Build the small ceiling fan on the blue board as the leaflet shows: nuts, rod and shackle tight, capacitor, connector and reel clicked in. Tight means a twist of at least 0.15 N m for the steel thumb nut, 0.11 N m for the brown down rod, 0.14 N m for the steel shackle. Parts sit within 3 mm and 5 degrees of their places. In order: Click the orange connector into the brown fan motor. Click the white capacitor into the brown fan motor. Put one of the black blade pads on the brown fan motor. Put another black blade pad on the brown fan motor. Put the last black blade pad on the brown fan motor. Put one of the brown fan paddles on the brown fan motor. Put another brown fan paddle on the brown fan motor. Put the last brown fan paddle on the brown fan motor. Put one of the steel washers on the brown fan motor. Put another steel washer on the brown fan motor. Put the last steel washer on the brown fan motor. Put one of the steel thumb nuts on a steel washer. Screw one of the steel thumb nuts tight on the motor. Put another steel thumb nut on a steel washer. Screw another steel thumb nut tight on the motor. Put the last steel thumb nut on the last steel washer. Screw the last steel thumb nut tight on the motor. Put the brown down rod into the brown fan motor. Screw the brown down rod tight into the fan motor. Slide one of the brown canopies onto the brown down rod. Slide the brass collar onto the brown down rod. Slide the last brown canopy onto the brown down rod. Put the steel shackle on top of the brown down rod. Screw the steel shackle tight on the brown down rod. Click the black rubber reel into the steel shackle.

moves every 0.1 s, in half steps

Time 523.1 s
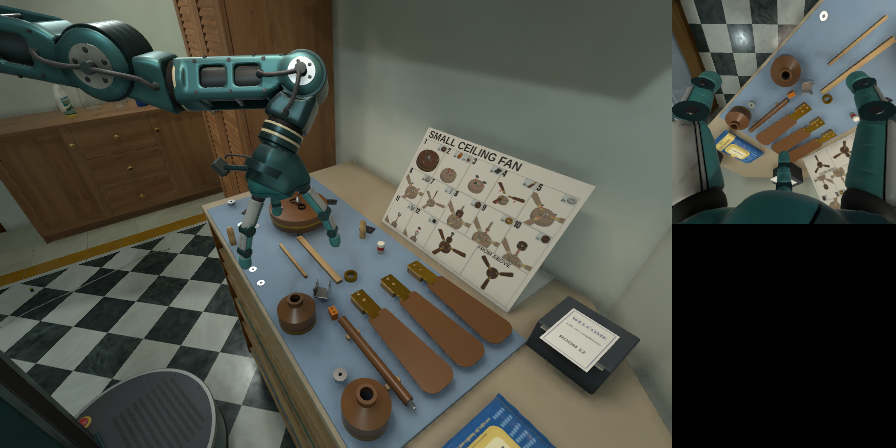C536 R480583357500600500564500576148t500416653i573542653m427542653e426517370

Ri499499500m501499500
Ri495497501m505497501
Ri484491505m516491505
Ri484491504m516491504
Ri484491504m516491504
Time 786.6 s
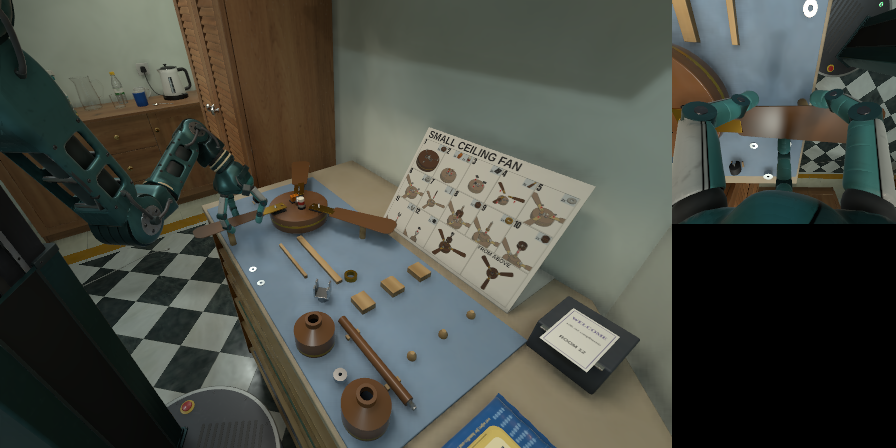C536 R437623425503600492401502488071t500458652i537521652m459524652e411578363

hold
hold
R500500498
hold
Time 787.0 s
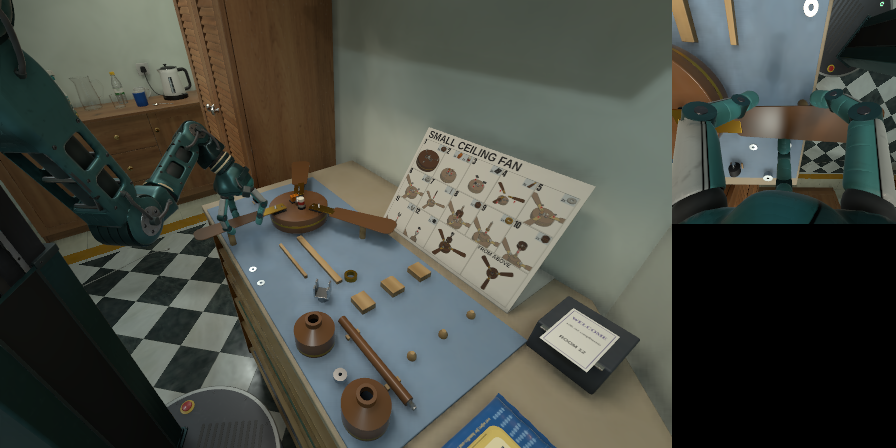C536 R437623425503600492401502488071t500458652i537521652m459524652e411578363

R500500500
hold
hold
R500496500
R500494500
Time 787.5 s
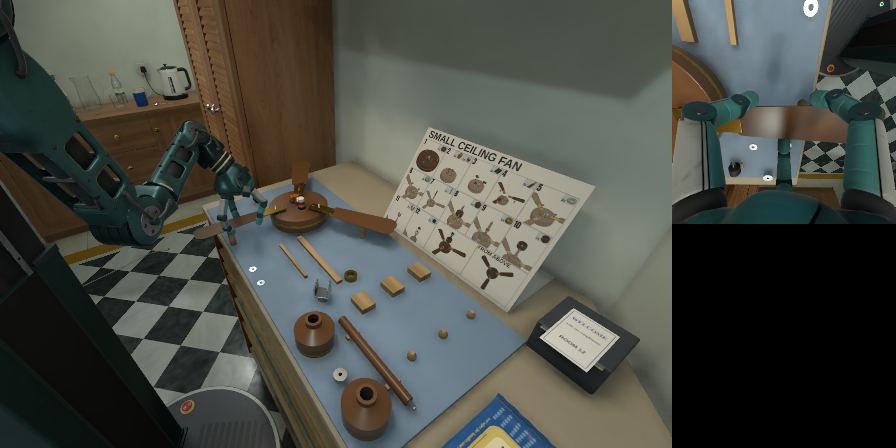C536 R437623425503600492401502488071t500458652i537521652m459524652e411578363

R500492500
R500492500
hold
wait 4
R500502498
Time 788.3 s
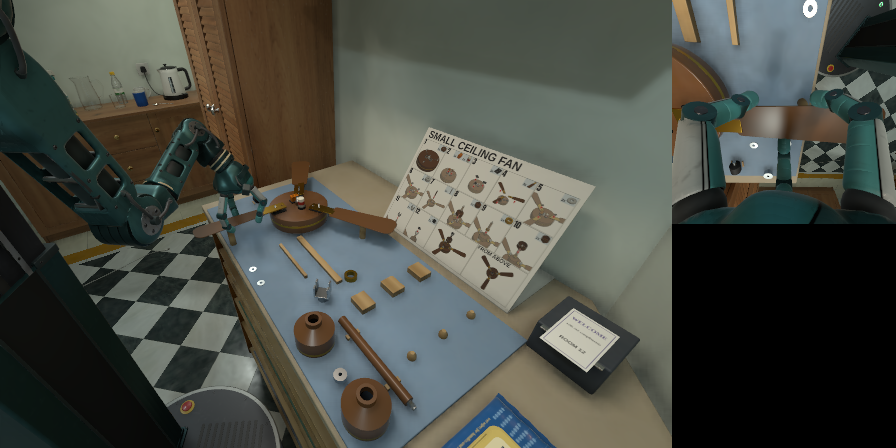C536 R437622425503600492401502488071t500458652i537521652m459524652e411578363

R500504498502502500500
R500506498
R500506498
hold
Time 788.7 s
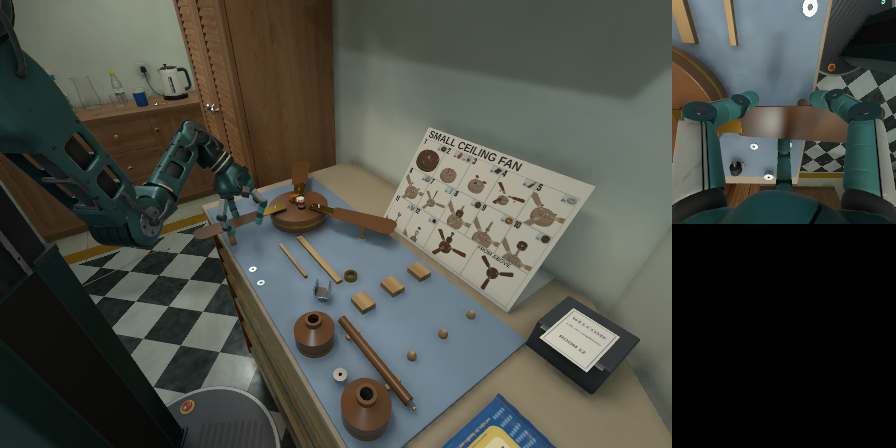C536 R437623425503600493401502489071t500458652i537521652m459524652e410579362

hold
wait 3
R500496500
R500494500
R500492500
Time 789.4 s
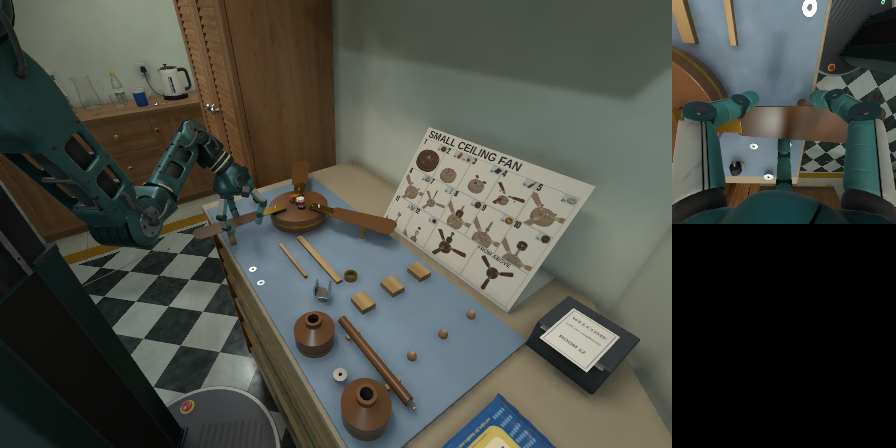C536 R437623425503600493401502489071t500458652i537521652m459524652e410579362

R500492500
hold
hold
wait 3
R500502502498500498500
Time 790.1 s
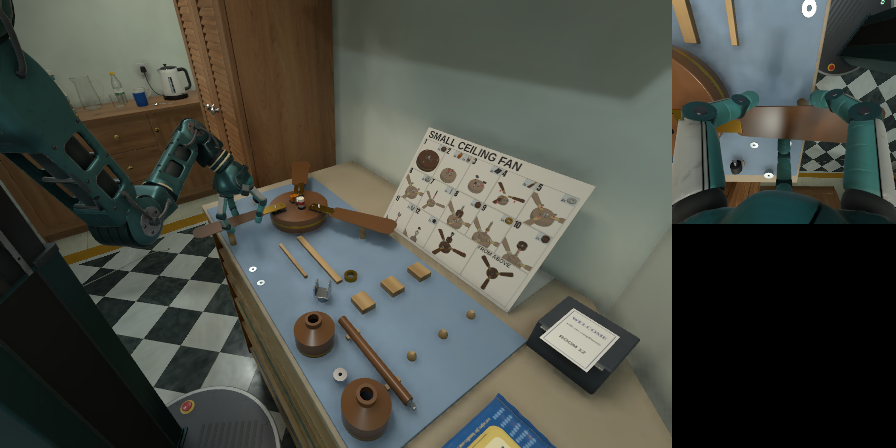C536 R437622425503600493401503489071t500458652i537521652m459524652e411578363

R501504504
R498506502498500498500
R498506502
hold
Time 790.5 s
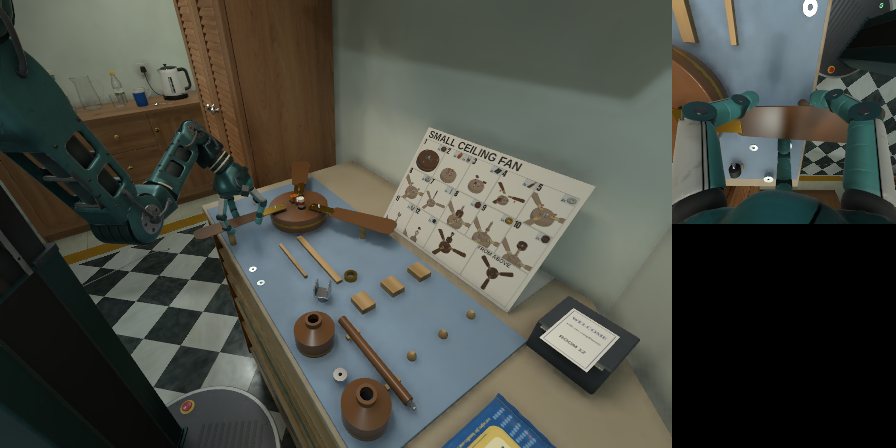C536 R436623425505599491401503489071t500458652i537521652m459524652e410578364

R500500500
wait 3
R502500500
R502502498
R502504498
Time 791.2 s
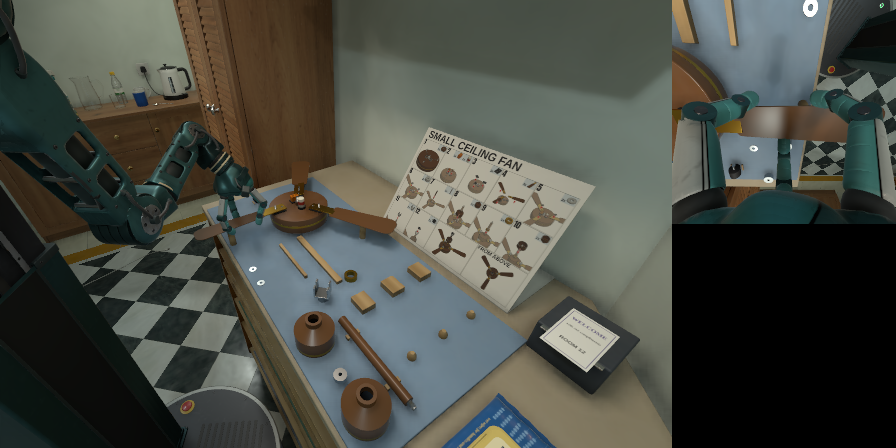C536 R437624425504600491401503489071t500458652i537521652m459524652e410578363

R502504500500498500500
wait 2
R500498500
hold
Rt500491500i506503500m493504500
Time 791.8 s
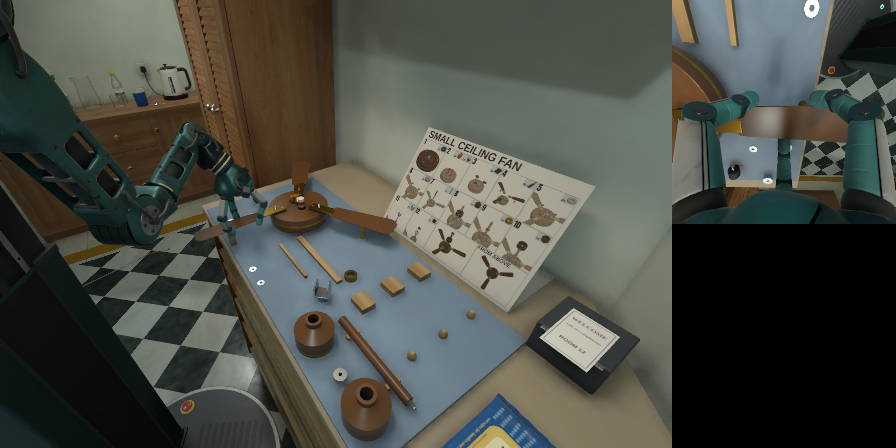C536 R437624425505599491401504488072t500458652i537521652m459524652e410578363

R500500500t500490500i507504500
Rt500489500i507504500m493504500
Rt500496500m493504500
Rt500500501i501500501
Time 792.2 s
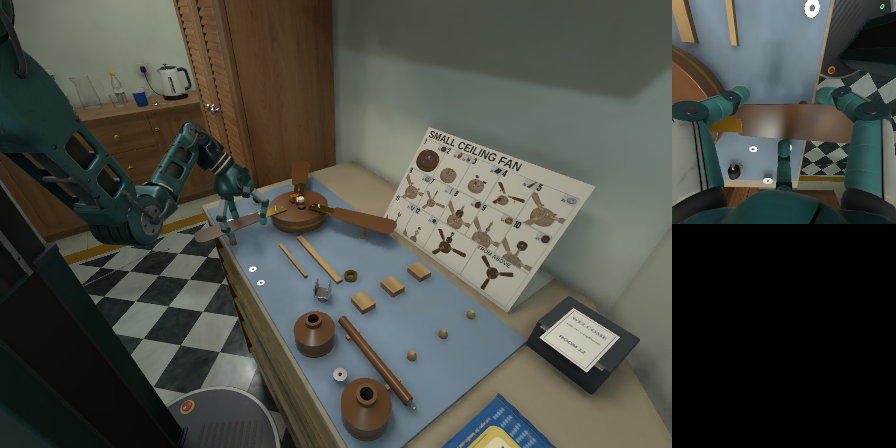C536 R437624425505600491401503488091t500447652i544526652m450529653e410578363

Rt500503501
hold
hold
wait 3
R502496498
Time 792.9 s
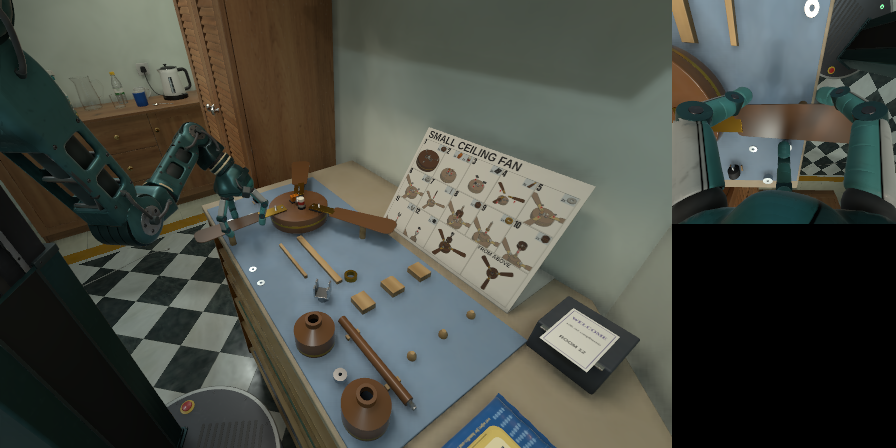C536 R437624425505600491401503488090t500450653i544525653m448530653e410578363

R502488498
R501480496
R502470498
R502464500
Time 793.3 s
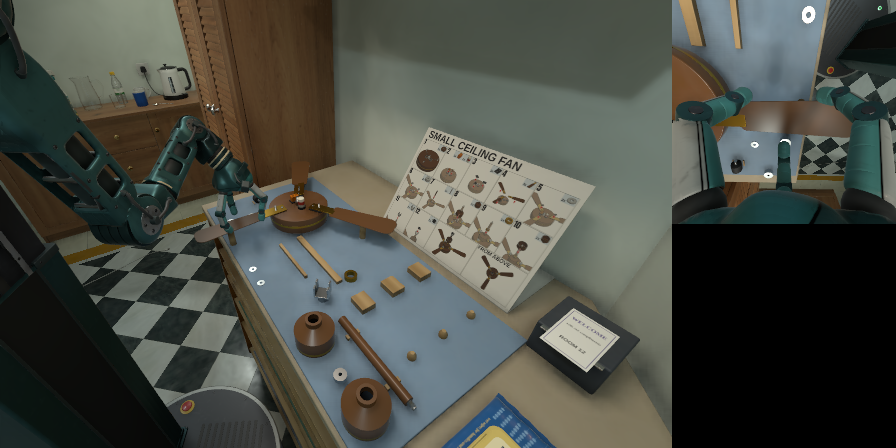C536 R437619424505600491401504488090t500450653i544525653m448530653e411578363

R500470500
R500480500
R500490500
hold
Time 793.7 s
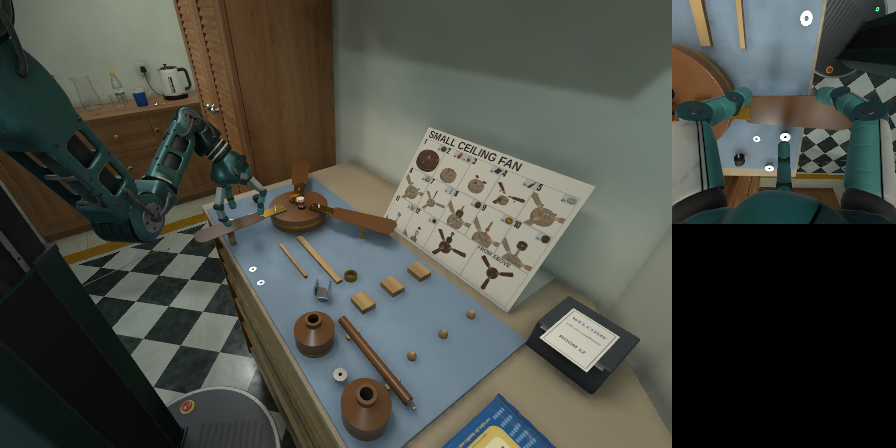C536 R437615424505600491401503488090t500450653i544525653m448530653e411578364

hold
Rt500495500i504502500m504498500
Rt500489500i509505500m499501500
Rt500484500i513508500m493504500
Rt500484500i515509500m488507500
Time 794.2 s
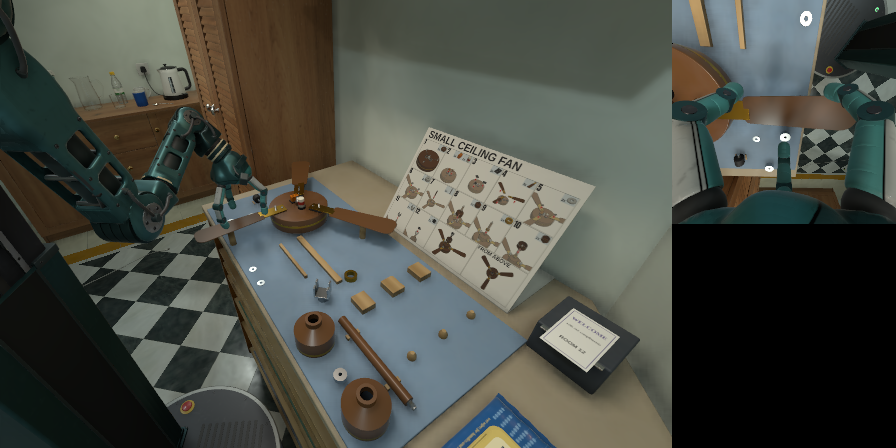C536 R437615424505600491401503488109t500436653i554531653m445532653e411578364

Rt500484500i515509500m486508500
Rt500484500i516509499m489507500
Rt500487499i512507499m488507499
hold
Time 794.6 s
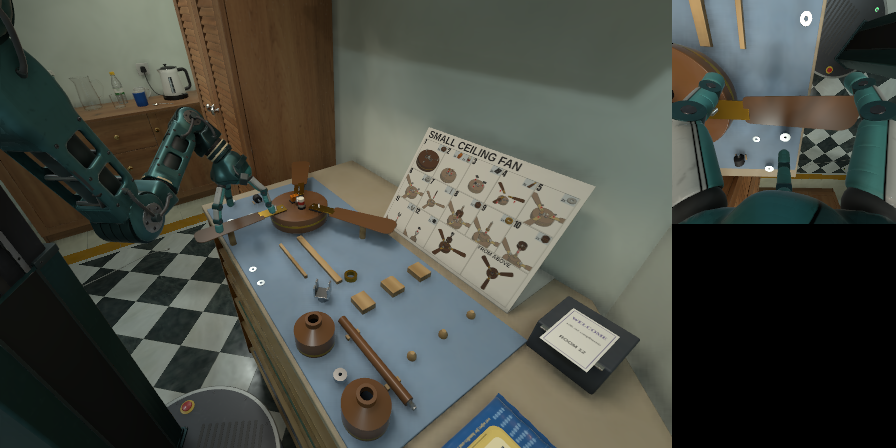C536 R437615424505599491401503488148t500417653i572542652m429541652e411578364

Rt500499500i502501500m496502500
Rt500499500
hold
R498500500t500505500i497498500m503498500
R495498507500496500500t500511500i493496500m507496500
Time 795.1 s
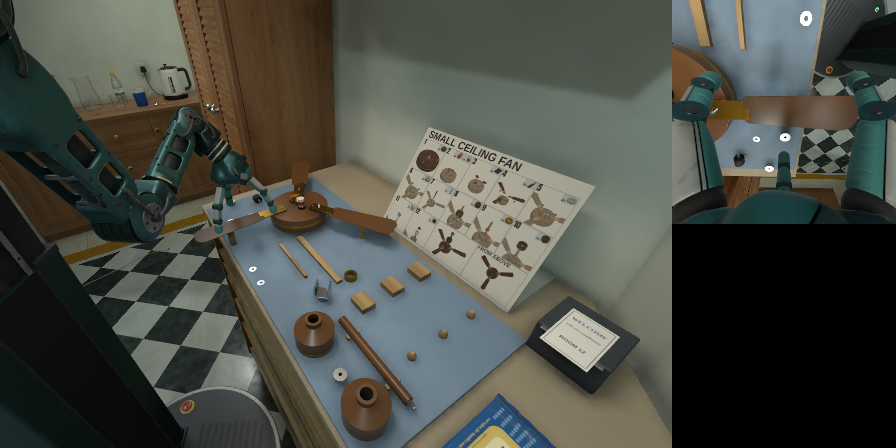C536 R437615424505600491401503488148t500417653i572542653m428542653e411578364

R490498514498492500500t500512500i490494500m510494500
R480498527498488500500t500509500i490494500m510494500
R473500540500486500500t500506500i491495500m509495500
R469502553502486500500t500505500i491495500m509495500
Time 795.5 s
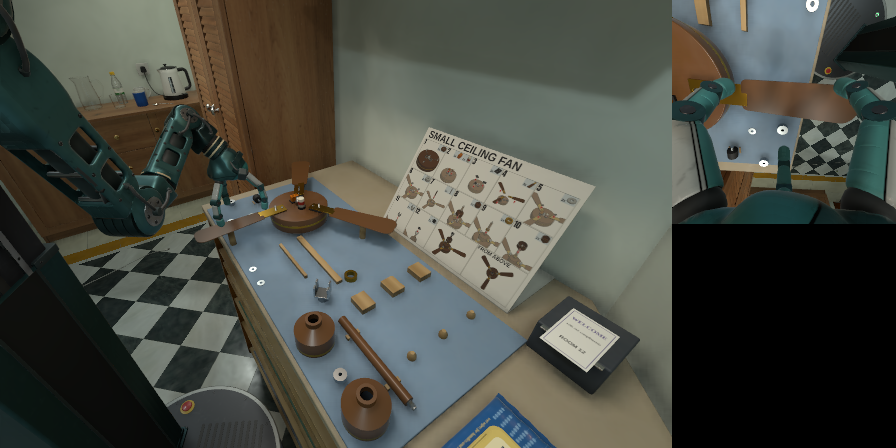C536 R433615430505599491402503480122t500431653i560535653m440535653e410577368

R466506559504486499500t500505500i491495500m510494500
R464508562506486499500t500506500i491495500m510495500
R466510561506486501500t500507500i490494500m510494500
R472514560507484503500t500508500i490494500m510494500
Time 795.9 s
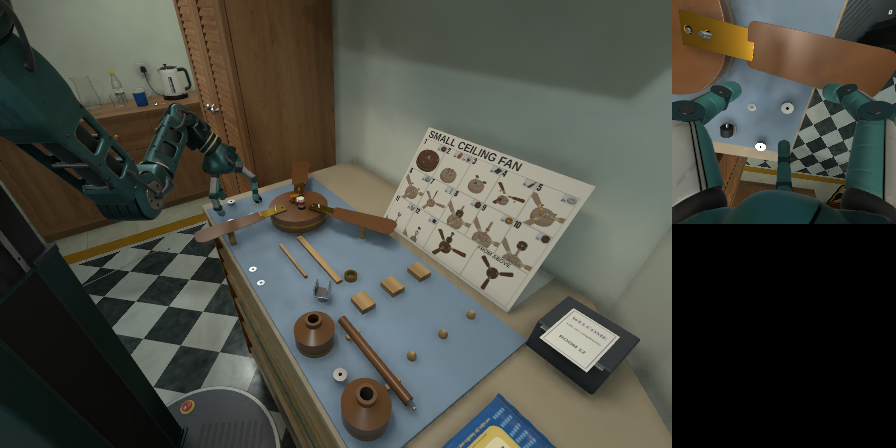C536 R426617443506600494405504470099t500438653i549528653m452528653e407573376

R478520558505482503500t500508500i490494500m510494500
R489528548503480504500t500508499i490494495m510494494
R502534542503480504500t500508499i490494490m510494489
R519542532503482504500t500508500i490494486m510494485
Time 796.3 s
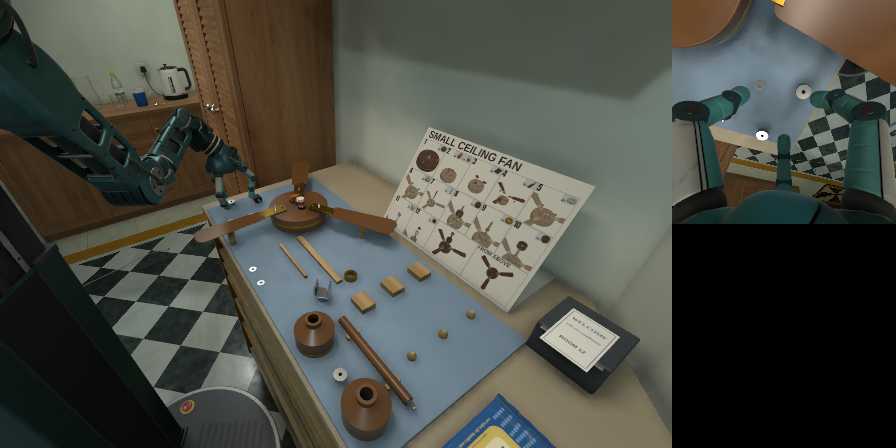C536 R423623454504600496410502457071t500449652i535520648m465520647e407570382

R529548522505484503500t500511494i490494488m510494489
R534546515505486505500t500512491i490494493m510494494
R534538511505488505500t500511488i491495497m509495498
R525524509505490503500t500513490i495497500m505497500
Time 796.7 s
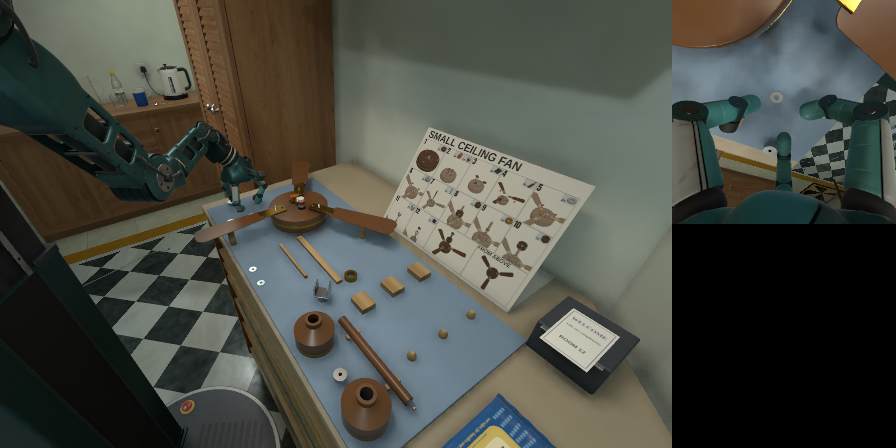C536 R429631458502600498414500448046t500462645i524514637m476514637e411569384

R517514506502494502500i496498500m504498500
Rt500507497
Rt500505499
R502500498t500505500
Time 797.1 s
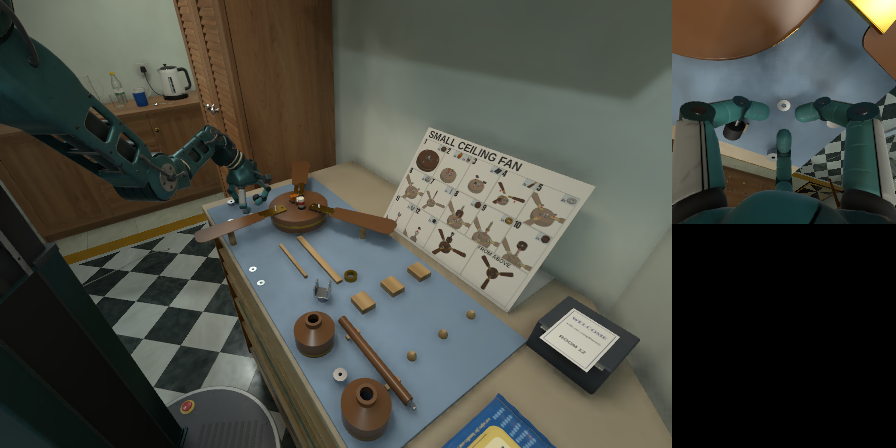C536 R432634459500600500416500445030t500474637i520511636m481511636e412569384

Rt500499500i499499500
Rt500503500
R500500500
hold
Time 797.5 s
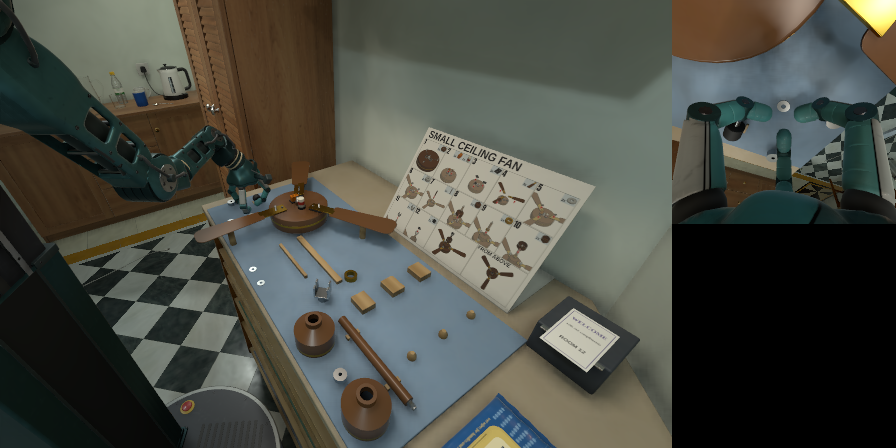C536 R432634459500600500416500445027t500477637i519511636m481511636e412569384

hold
hold
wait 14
R500510500
R500522500500498502500
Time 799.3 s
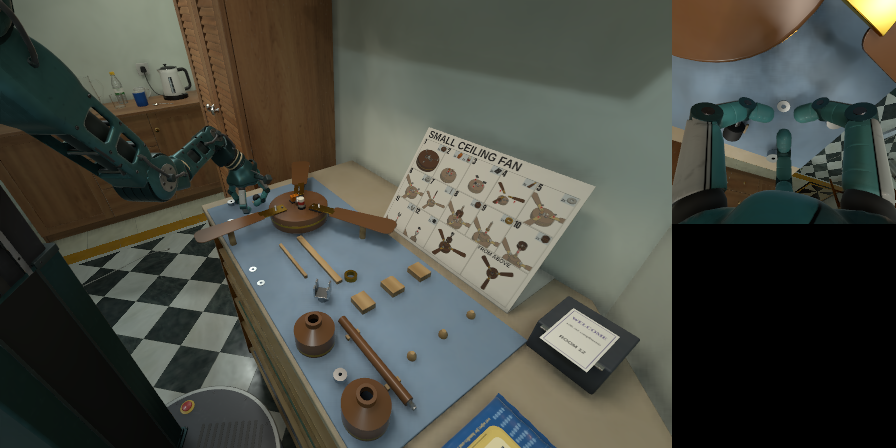C536 R432635459500600500416500445026t500479637i518511636m481511636e412569384

R500530500
R500532500
R500524500
R500514502
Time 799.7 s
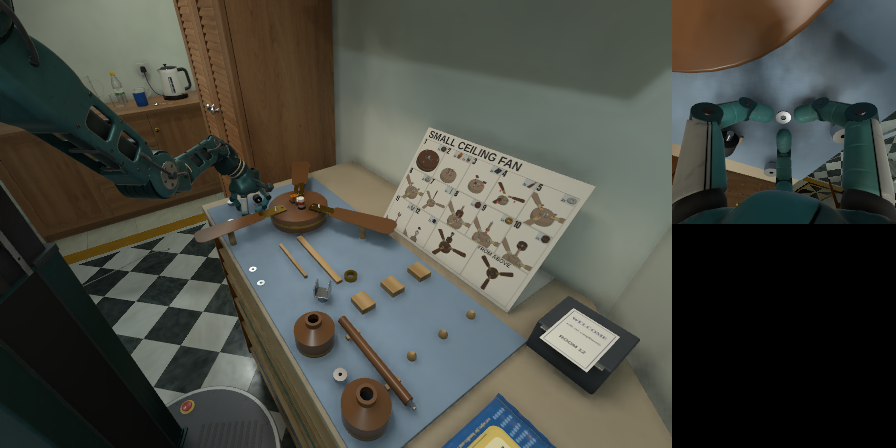C536 R432641459499600500417499445026t500479637i518511636m481511636e412568385

hold
R498502500t500499500
Ri501500500
hold
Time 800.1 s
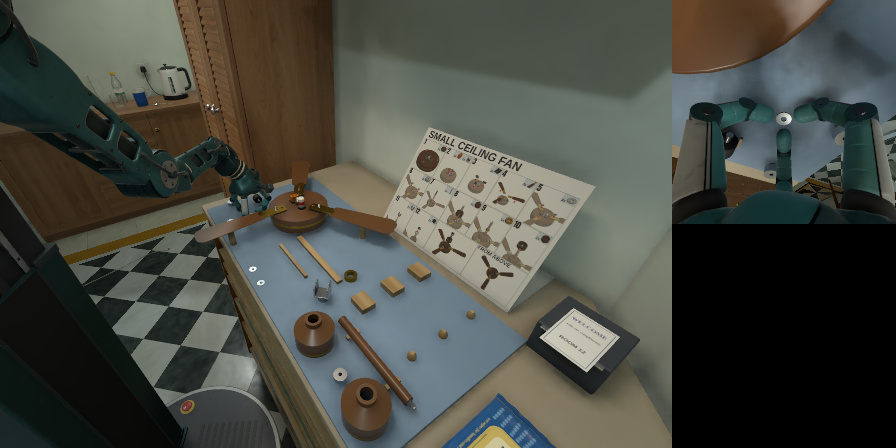C536 R432641459500600500417500445026t500479636i518511636m482511636e412568385

R500502500t500502500i498499500m502499500
Rt500504500i496498500m504498500
hold
Rt500504500i496498500m504498500
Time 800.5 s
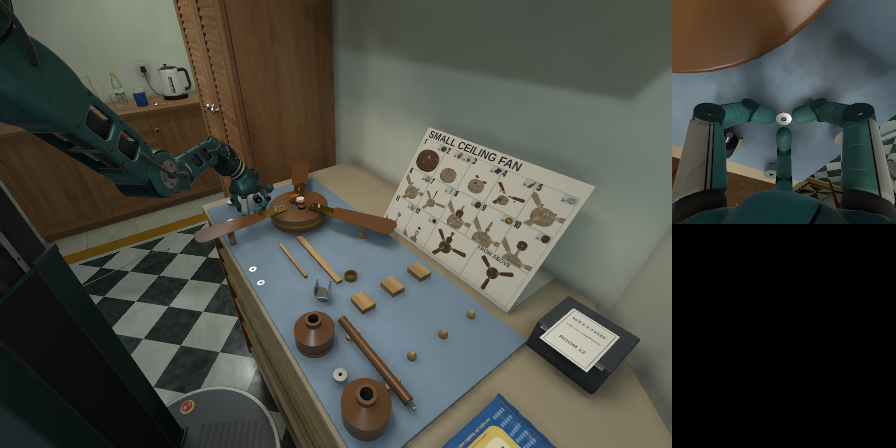C536 R432641459500600500417500445020t500482636i516509636m484509636e412568385

Rt500503500i496498500m504498500
Rt500503500i496498500m504498500
Rt500504500i496498500m504498500
Ri496498500m504498500
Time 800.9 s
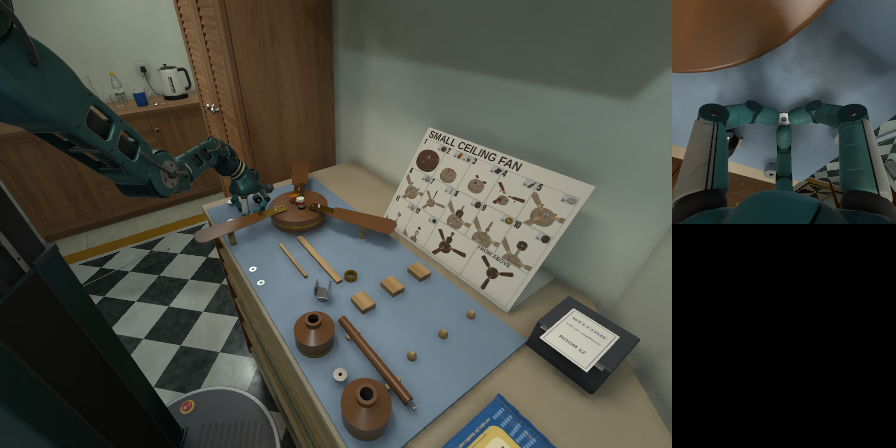C536 R432641459500600500417500445012t500485636i512507636m488507636e412568385

Rt500499500i499500500m501500500
Rt500501498i497498497m504498497
Rt500502497i496498496
Rt500503498i496498497
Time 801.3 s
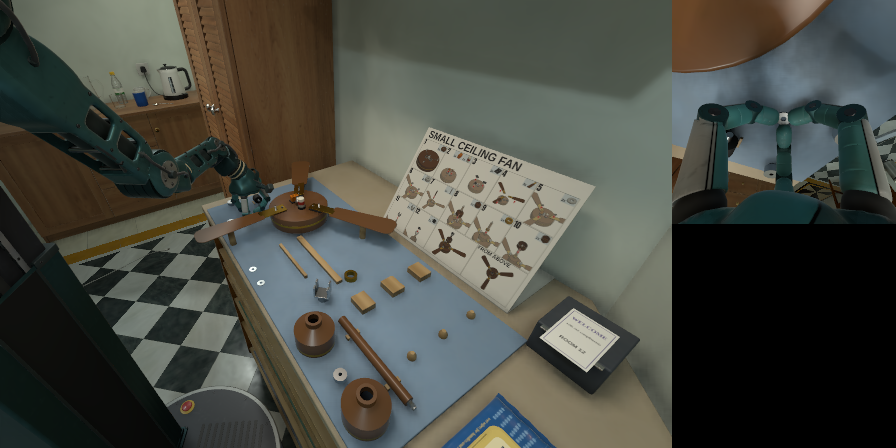C536 R432641459499600500417500445012t500485636i512507636m488507636e412568385

hold
hold
hold
R500500500
R500496500
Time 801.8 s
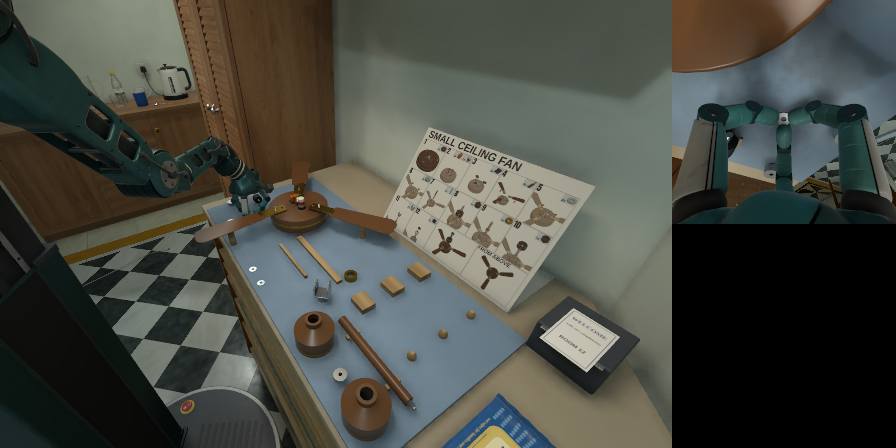C536 R432641459500600500417499445012t500485636i512507636m488507636e412568385

R500492500
R500486500
R500476500
R500470498
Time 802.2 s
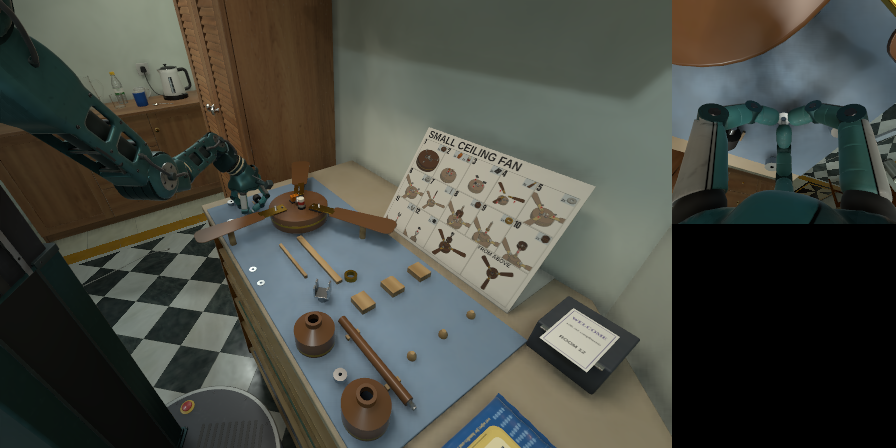C536 R432638459500600500417500445012t500485636i512507636m488507636e412568384

R500472500
R502480500
R502488500
hold
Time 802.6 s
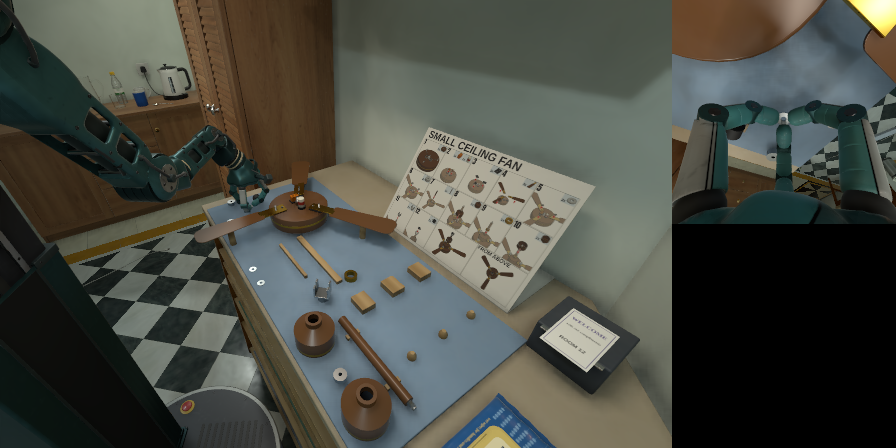C536 R432634459500600500417500445012t500485636i512507636m488507636e412569384

hold
hold
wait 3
R505492495500506500500
R513480490500514502500
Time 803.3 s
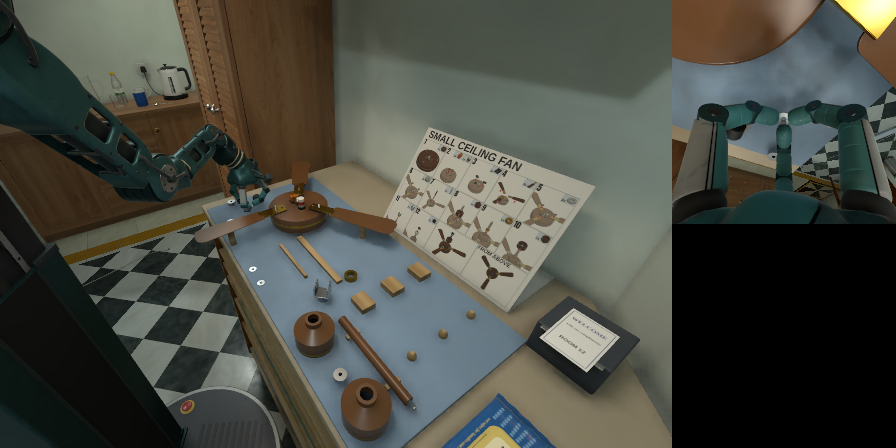C536 R433633458500600500416499446012t500485636i512507636m488507636e412569384

R530464482498524502500
R546454471498536502500
R563452457498550500500
R573460447498558498500
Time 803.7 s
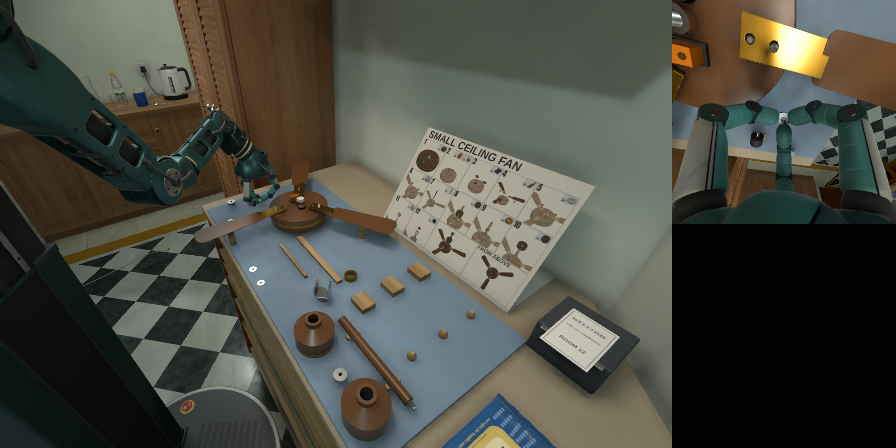C536 R444623451498600500403498475012t500485636i512507636m488507636e415570382

R572472449498558498500
R562484455500554498500
R544494468500540498500
R527502480500524498500
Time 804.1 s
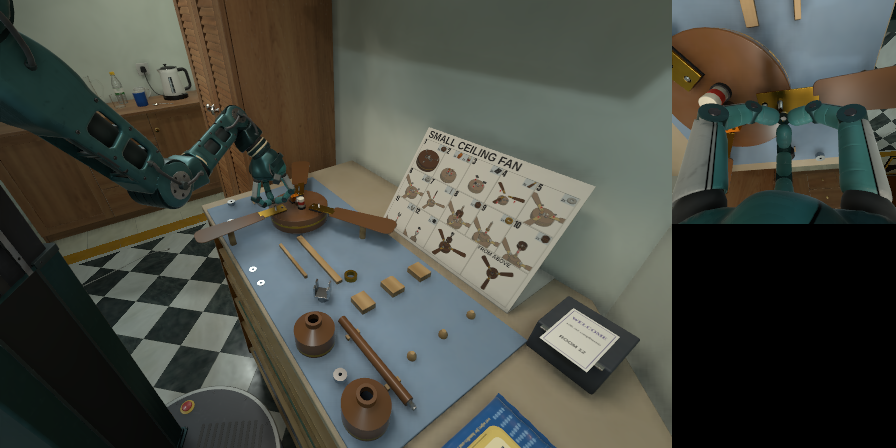C536 R455621442499600501400499509012t500485636i512507636m488507636e420570381

R513502490500512498500
R504500497498504498500
hold
hold
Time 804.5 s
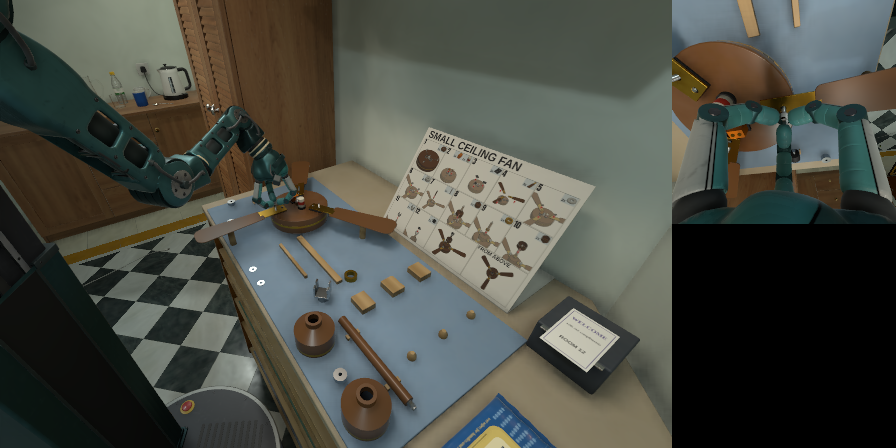C536 R456621442500600500401500512012t500485636i512507636m488507636e420569381

hold
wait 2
R500504498
R500508498
R500510500i497497498m504497497
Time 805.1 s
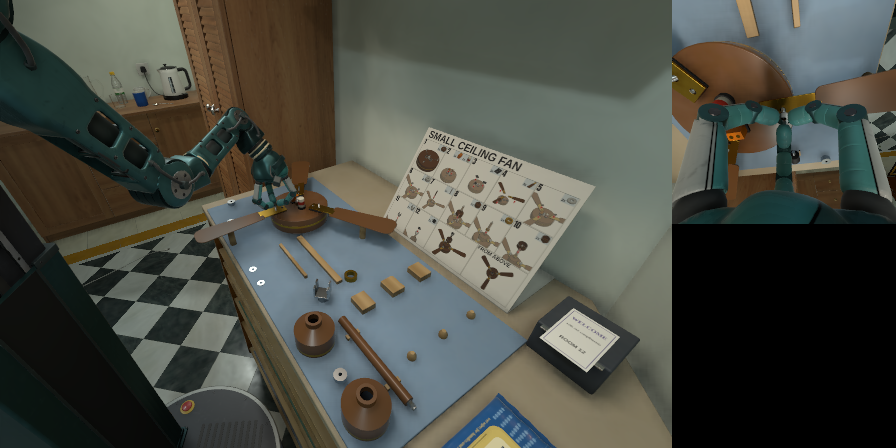C536 R456622442500600500401500512012t500485636i512507636m488507636e420570381

R500510500502500500500
R500508500
R500506498
hold
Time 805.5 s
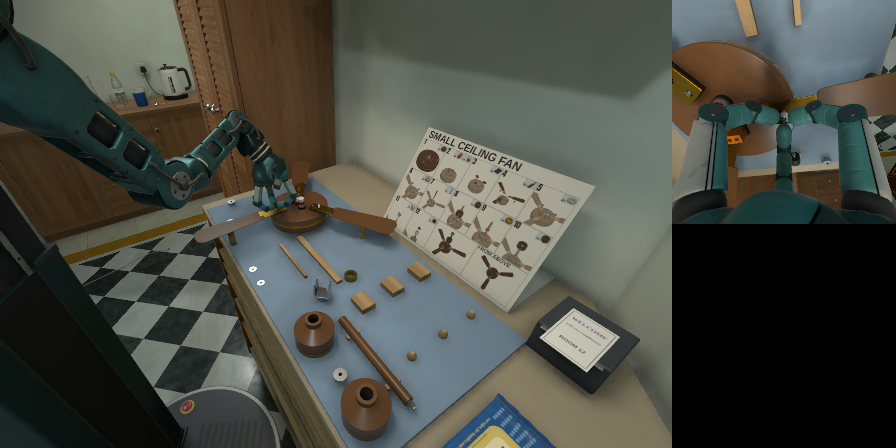C536 R456623442500600501401500512012t500485636i512507636m488507636e420570380

hold
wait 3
R500506500
R500512500
R500512500
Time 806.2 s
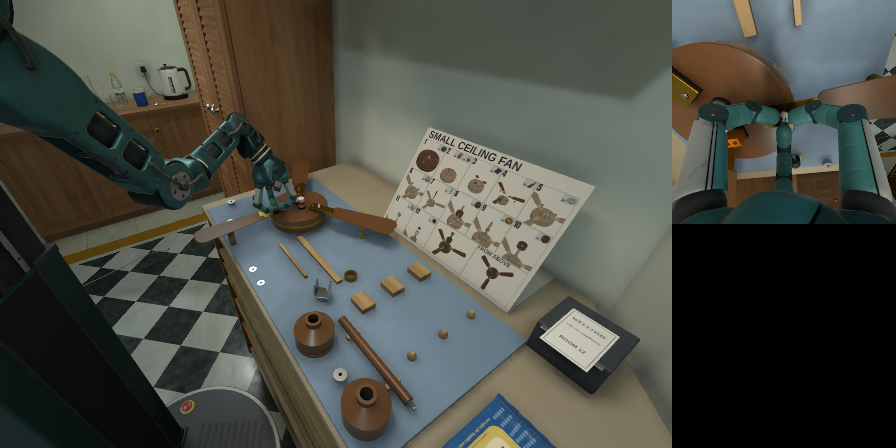C536 R456625442500600501401500512012t500485636i512507636m488507636e420570380

R500510500
hold
R500502500
hold
Ri497497498m504497497
Rt500502499i498498498m503497498
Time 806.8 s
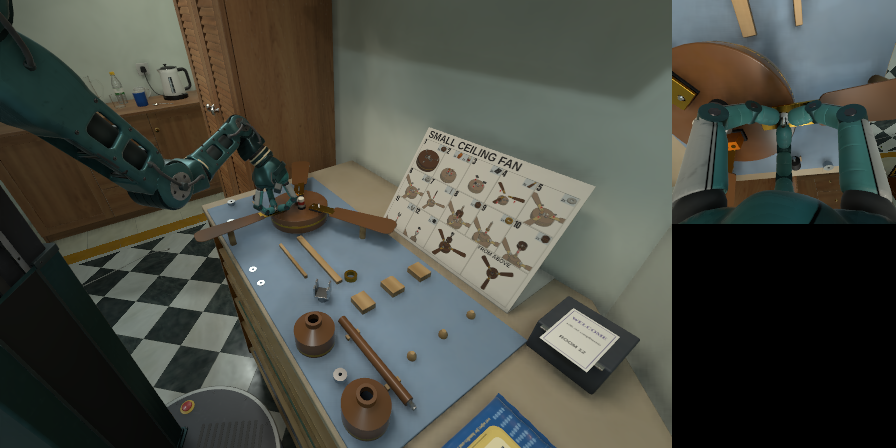C536 R456626442500600501401500512012t500485636i512507636m488507636e420570380

Rt500501499i499499499m501499499
Rt500499500i501500500m499500500
Rt500498500i501501500m499501500
Rt500497500i502501500m498501500
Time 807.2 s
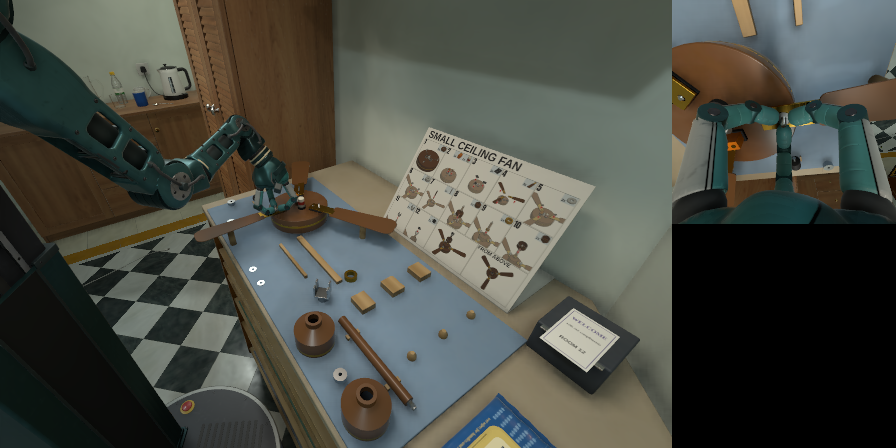C536 R456626442500600501401500512014t500483636i513507636m488507636e420570380

Rt500497500i503502500m497502500
Rt500495500i505503500m494503500
Rt500497500
hold
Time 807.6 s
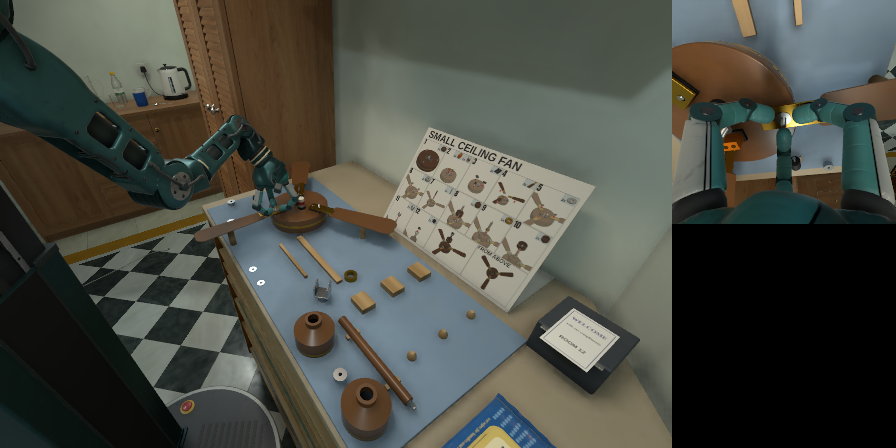C536 R456626442500600501401500512024t500479636i517510636m482510636e420570380

hold
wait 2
R500494500t500499501i501501501
R500488498
R499476492498502500500
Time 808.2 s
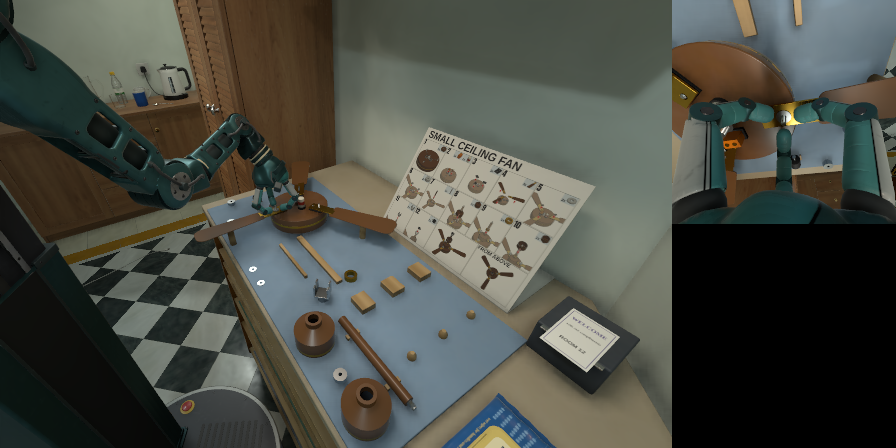C536 R456625442500600501401500512026t500478637i518511636m482511636e420570380

R497470480498506500500
R492468459496512503500
R489478435494516503500
R485498409494518503500
